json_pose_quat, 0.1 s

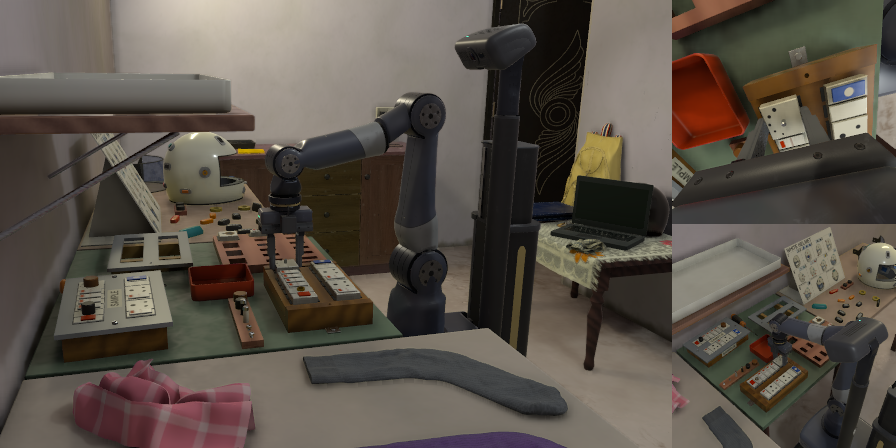R 396 57 47, 0 0 -100, -100 -3 0, 48. Base. Camera 614 1330 462, -24 -94 -25, -97 25 1
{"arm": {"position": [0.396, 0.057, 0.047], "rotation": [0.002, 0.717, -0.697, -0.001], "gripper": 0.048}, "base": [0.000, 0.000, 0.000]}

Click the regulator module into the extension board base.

{"arm": {"position": [0.396, 0.057, 0.035], "rotation": [0.003, 0.717, -0.697, 0.000], "gripper": 0.038}}
